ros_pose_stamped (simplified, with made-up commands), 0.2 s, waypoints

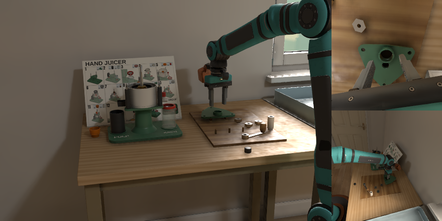R 710 100 85, 0 0 -100, -17 99 0, 54. Camera -672 712 505, 92 -25 -29, -27 -96 -3
pose: {position: {x: 0.7104, y: 0.0999, z: 0.0849}, orientation: {x: 0.086, y: -0.996, z: -0.001, w: 0.002}}
gripper: {position: 0.0538}

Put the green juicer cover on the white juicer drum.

pose: {position: {x: 0.7108, y: 0.0985, z: 0.0787}, orientation: {x: 0.089, y: -0.996, z: 0.002, w: 0.000}}
